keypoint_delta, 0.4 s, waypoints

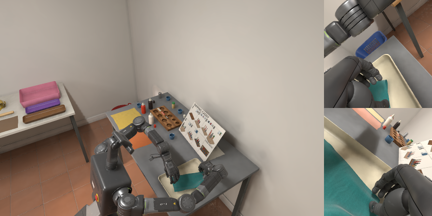R 259 1257 952, -10 97 20, -47 -23 85, 14, tips 15 32 124, 21 62 126, 4 61 125, -12 62 122, -27 63 109. L 23 1192 853, 1 100 -1, -49 1 87, 39, tips 15 -20 125, 21 -74 126, 4 -74 125, -13 -74 122, -27 -77 109. Base. Camera 1281, -1 58 81, 100 2 0

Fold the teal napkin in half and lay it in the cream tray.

R489503514501500495496499503t500500500i500500499m500500500r500500500l499502500 L500500500498500504502500496t500499500i500500500m500501500r500500500l500500500 B500500500
